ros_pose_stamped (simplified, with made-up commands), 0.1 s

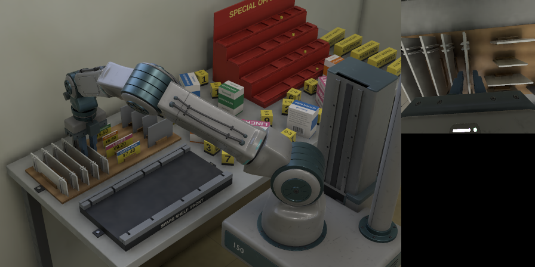R 204 -622 39, 1 -1 -100, -100 1 -1, 20. Base. Camera 965 611 1115, -57 -58 -58, -72 70 0
pose: {position: {x: 0.2037, y: -0.6224, z: 0.0389}, orientation: {x: 0.704, y: -0.711, z: 0.005, w: 0.001}}
gripper: {position: 0.0202}
base: {forward: 0.0000, left: 0.0000, turn_left: 0.000}

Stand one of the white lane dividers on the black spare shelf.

pose: {position: {x: 0.2037, y: -0.6225, z: 0.0397}, orientation: {x: 0.704, y: -0.711, z: 0.005, w: 0.001}}
gripper: {position: 0.0002}
